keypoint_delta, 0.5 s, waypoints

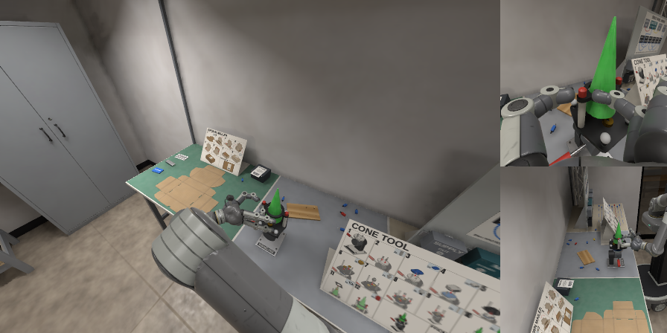R 49 593 491, 92 0 40, 40 0 -92, 26, tips 0 -26 158, 30 123 159, 0 23 160, -30 124 158. Base. Camera 904, 0 62 79, 100 0 0

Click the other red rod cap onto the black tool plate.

R467481485498499505501499496t500500500i500503497m500500500r500500500 B500500500
